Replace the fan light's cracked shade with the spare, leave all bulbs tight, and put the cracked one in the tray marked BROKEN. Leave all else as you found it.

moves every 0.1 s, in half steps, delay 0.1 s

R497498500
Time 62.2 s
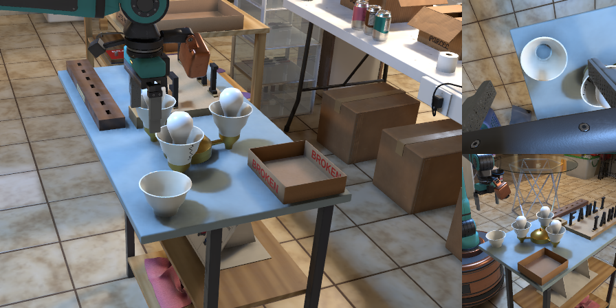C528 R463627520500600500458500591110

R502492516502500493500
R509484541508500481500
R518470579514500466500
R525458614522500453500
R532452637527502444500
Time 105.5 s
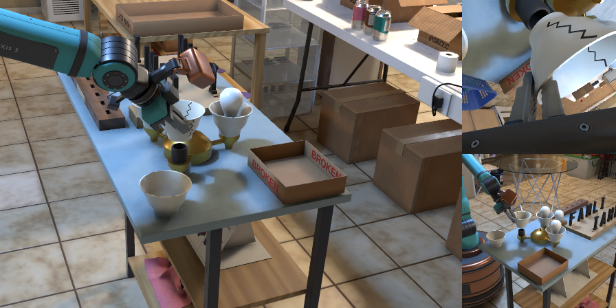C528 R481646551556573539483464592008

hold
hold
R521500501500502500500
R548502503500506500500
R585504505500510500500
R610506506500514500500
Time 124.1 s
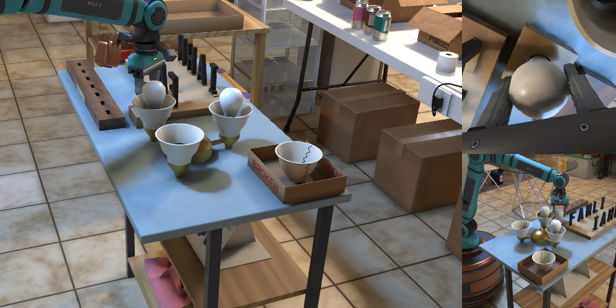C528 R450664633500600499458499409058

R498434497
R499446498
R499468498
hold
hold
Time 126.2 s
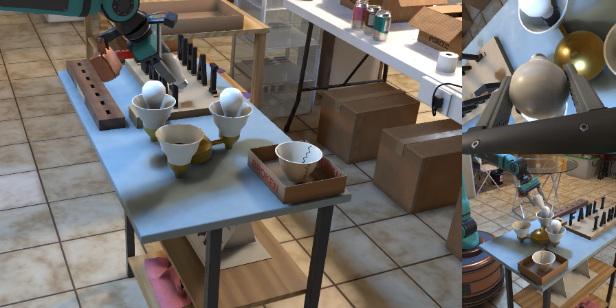C528 R471629587547581535511534407058

R526522371440472567500
R517526401451478558500
R511528429466484544500
R502522460481492525500
R500512480491496512500
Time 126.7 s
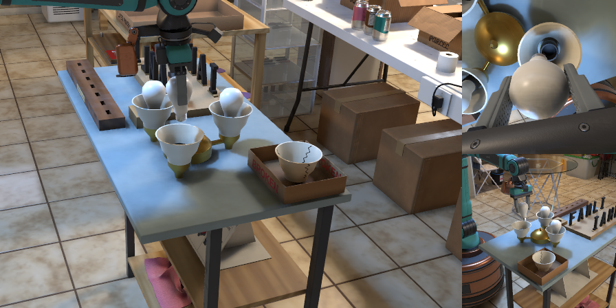C528 R477634563505600504524503403058

hold
hold
hold
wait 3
R498498501
hold
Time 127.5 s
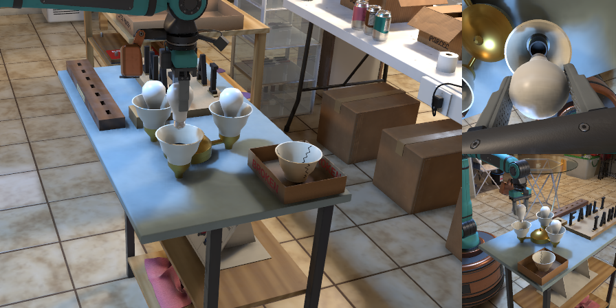C528 R477636560500600500525500403058

hold
R497498500
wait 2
R497518500
R497536500499500498500
R497552500
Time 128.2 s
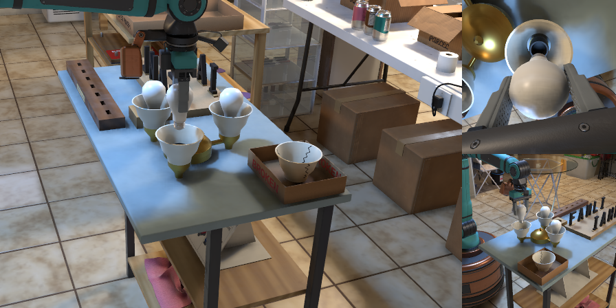C528 R477638560500600500525500403058

R500554500
R499546498
R499536498
R497528500
R497524500
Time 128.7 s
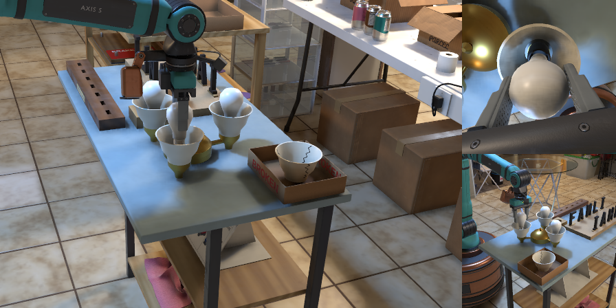C528 R477648560500600499525499403058

hold
R499506498
hold
hold
R499502498498544501500
R499502498500588500500
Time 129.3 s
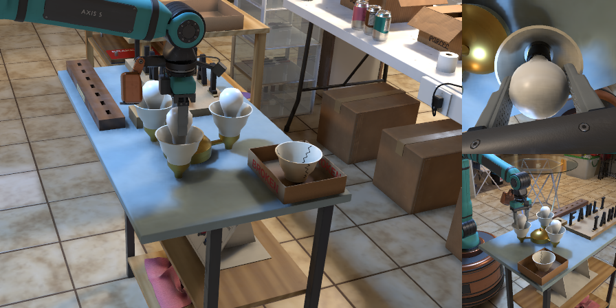C528 R477651560500600500525499403058

R499502498500622500500
R499502498500628500500
R499502498500630500500
R499502498500630500500
R499502498500630500500
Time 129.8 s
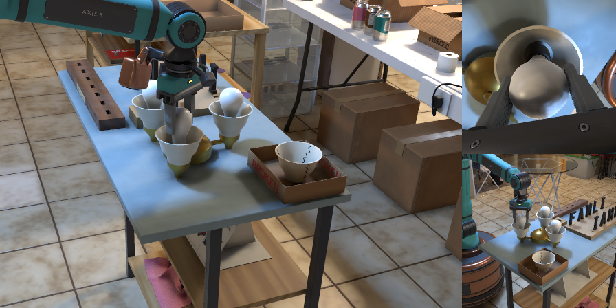C528 R477651560500600499440499420058

R499502498500630500500
R500502500500630500500
R500502500500632500500
R500502500500632500500
R499502498500632500500
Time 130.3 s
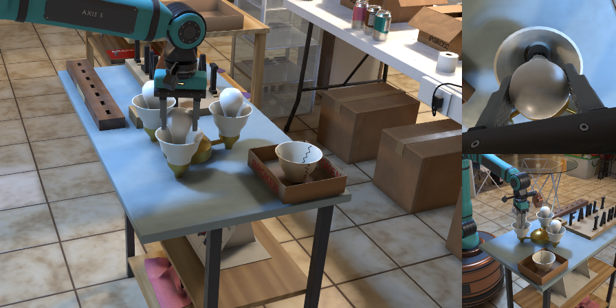C528 R477651560499600500400499505058

R499502498500630500500
R499502498500630500500
R499502498500630500500
R500502500500630500500
R500502500500630500500
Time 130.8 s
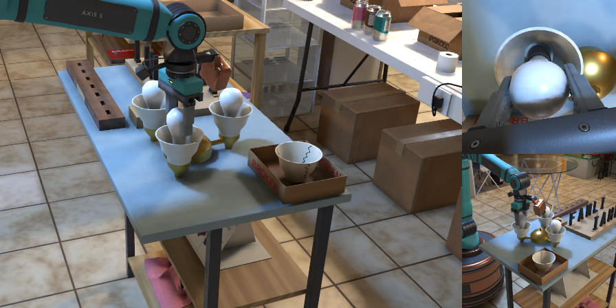C528 R477651560499600500449499586058

R500502500500632500500
R500502500500632500500
R499502498499632498500
R499502498499630498500
R499502498499630498500
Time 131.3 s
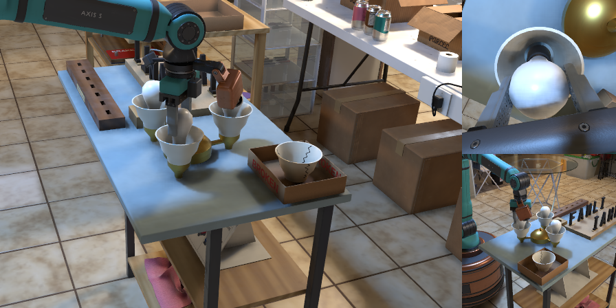C528 R477651561500600501543499590058

R499502498500630500500
R499502498500630500500
R499502498500630500500
R499502498500630500500
R499502498500632500500
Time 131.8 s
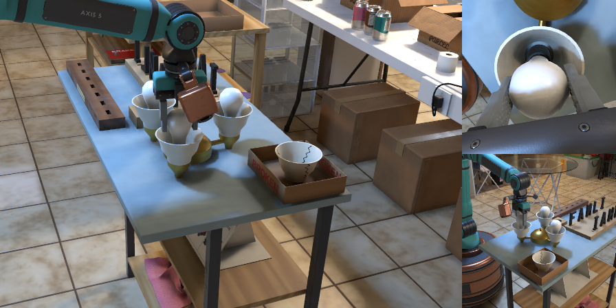C528 R477651561501600500599499514058

R499502498500632500500
R499502498500632500500
R499502498500624500500
R499502498500586500500
R499502498500544500500
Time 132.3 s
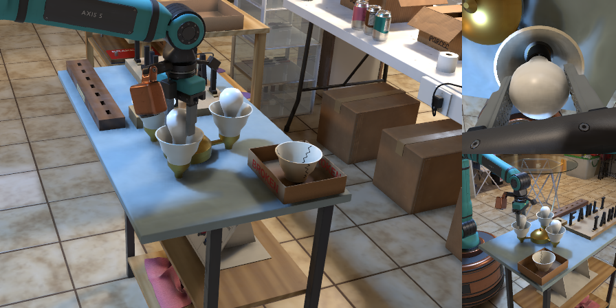C528 R477651561500600500568499427058

hold
hold
hold
R497502500500500500510
hold
hold
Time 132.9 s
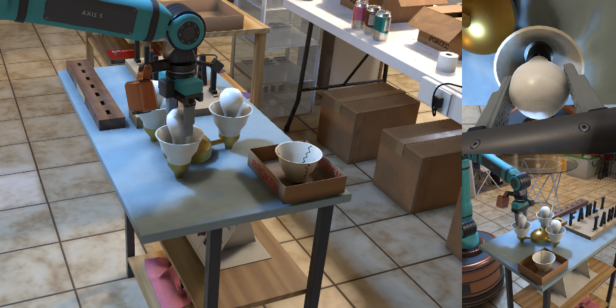C528 R477652561500600500560499420066

hold
R499496498500494500500
R499496498500456500500
R499496498500410500500
R499498498500378500500
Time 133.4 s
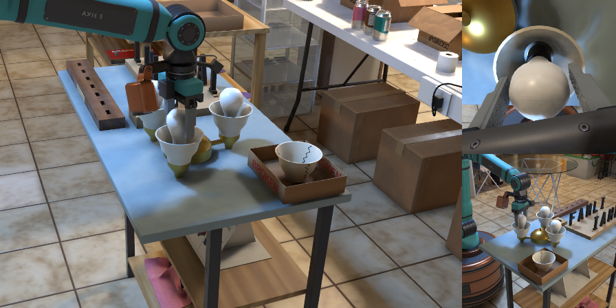C528 R477652561500600499565499424068

R497498500500366500500
R497498500500364500500
R497496500500364500500
R499496498500364500500
R499498498500364500500
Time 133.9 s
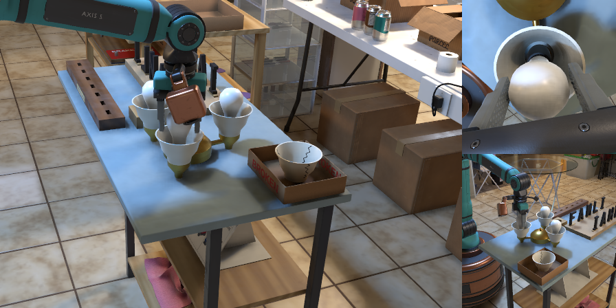C528 R477652561500600500599500511068

R500498500500364500500
R497498500500364500500
R497496500500364500500
R497496500500366500500
R499496498500366500500
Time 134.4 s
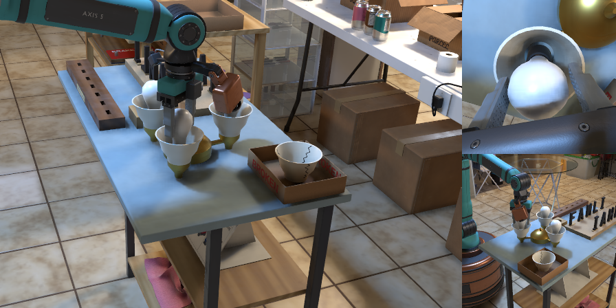C528 R477652561500600499541501591068

R499498498502364499500
R499498498502364499500
R499498498501364502500
R499498498500364500500
R499498498501364502500
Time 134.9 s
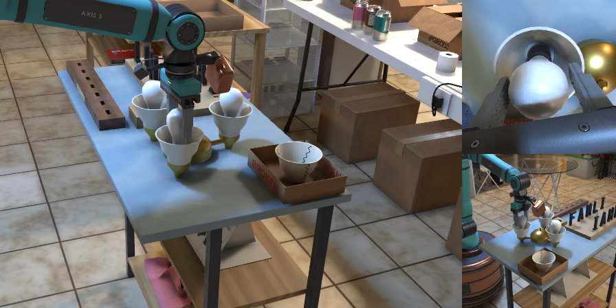C528 R477652560500600500443501582068

R497496500500364500500
R497496500500366500500
R498498501500366500500
R499498498501372502496
R499498498501410502500
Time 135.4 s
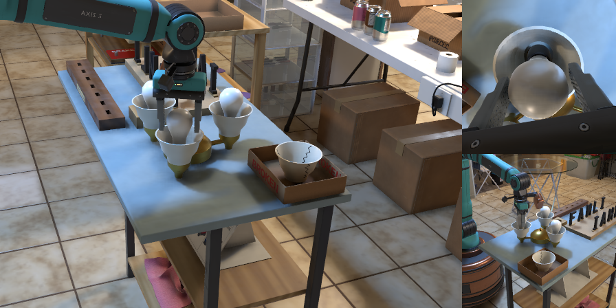C528 R477652561501600500400501494068

R499498498500454500496
R500498500500486500496
R498498501500498500496
R499498498500500500496
hold
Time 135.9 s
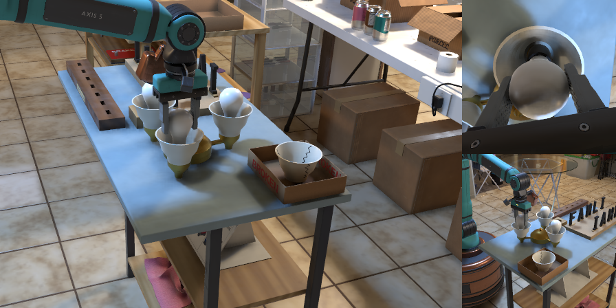C528 R477652560500600500411500455058

R499498498500502500496
hold
R497498500500500500505
R497498500500508500500
R497498500500546500500
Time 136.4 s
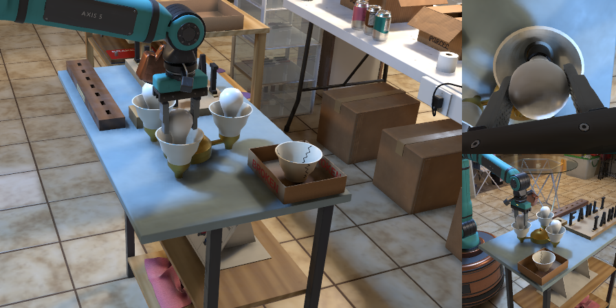C528 R477652560500600500411500455057

R499498498500590500500
R499498498500622500500
R499498498500634500500
R499498498500636500500
R497498500500638500500
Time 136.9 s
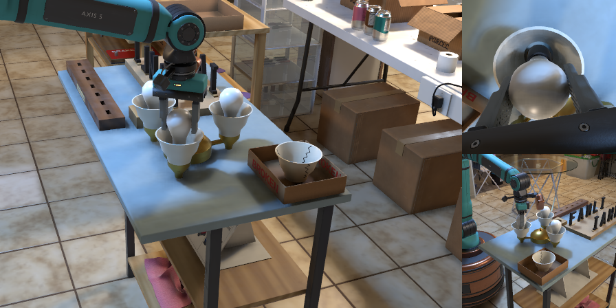C528 R477652560500600500404500527057

R497498500500638500500
R497498500500636500500
R499498498500636500500
R499498498500636500500
R499498498500638500500
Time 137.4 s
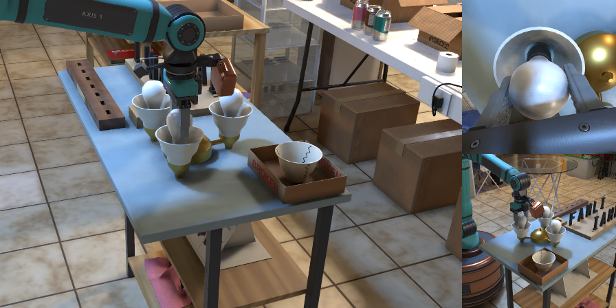C528 R477652560500600500474500597057

R499498498500638500500
R499498498500636500500
R499498498500636500500
R499498498500636500500
R499498498500638500500
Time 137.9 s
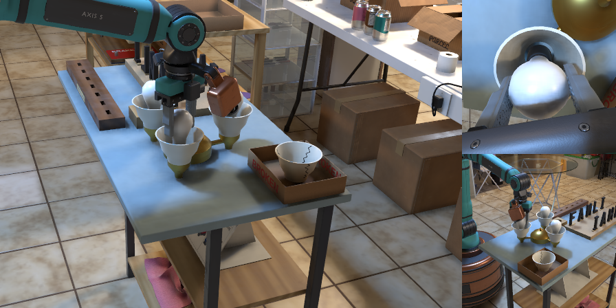C528 R477652560500600500570500571057

R499498498500638500500
R499498498500636500500
R499498498500636500500
R499498498500636500500
R499498498500638500500
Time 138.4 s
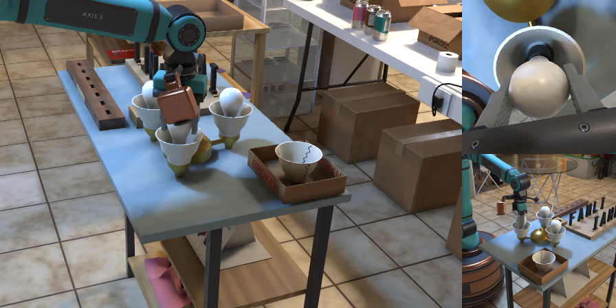C528 R477652560500600500597500475057

R499498498500630500500
R499498498500590500500
R499498498500546500500
hold
hold
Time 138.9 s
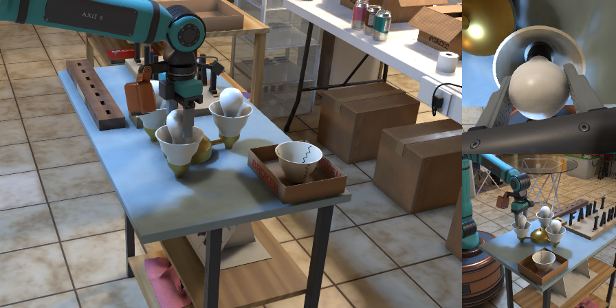C528 R477652560500600500557500418057

hold
R499498498500500500511
hold
hold
hold
R497496500500492500500
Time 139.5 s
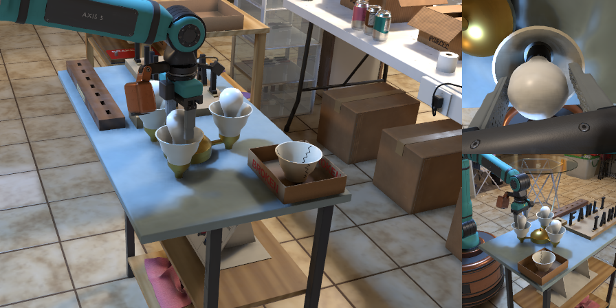C528 R477652560500600500557500418068

R497496500500454500500
R497496500500410500500
R498498501500378500500
R500498500500368500500
R500498500502364499500
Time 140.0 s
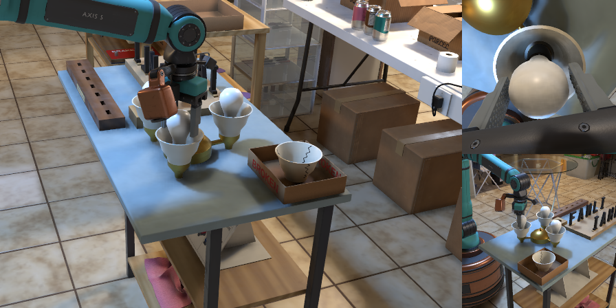C528 R477652560499600500591501458068

R499498498502364499500
R497498500500364497500
R497498500499364498500
R497498500499364498500
R499498498500364500500
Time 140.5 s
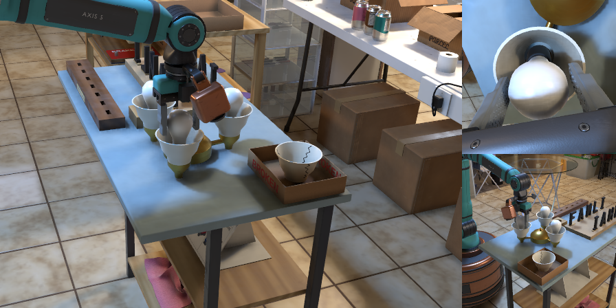C528 R477652561500600500583500556068

R499498498500364500500
R499496498500366500500
R497496500502366499500
R497496500503364500500
R499498498501364502500
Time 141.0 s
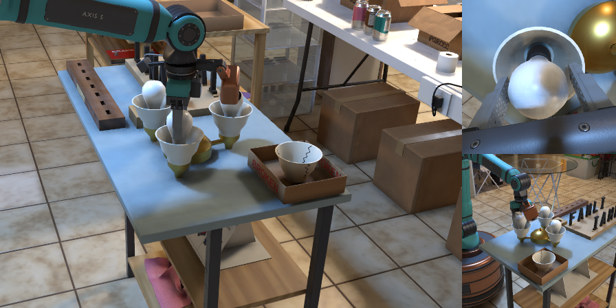C528 R477652561500600500495500600068

R499498498500364500500
R499498498500364500500
R497498500500364500500
R499498498500364500500
R499498498500366500500
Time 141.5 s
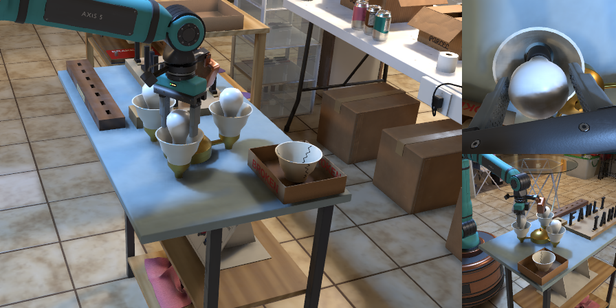C528 R477652561500600500411500546068

R499498498501366502500
R499498498501372502500
R500498500501410502500
R498498501500454500500
R497496500
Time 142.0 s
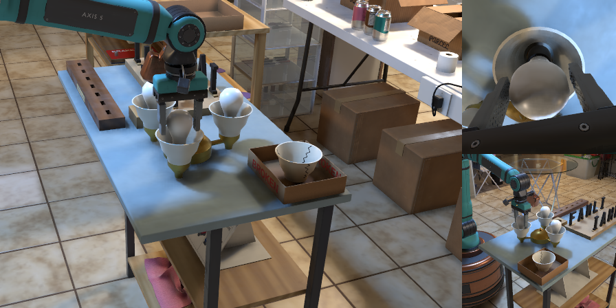C528 R477652560500600500408500461068

R497498500500498500496
hold
R499498498500500500496
hold
R499496498500500500496
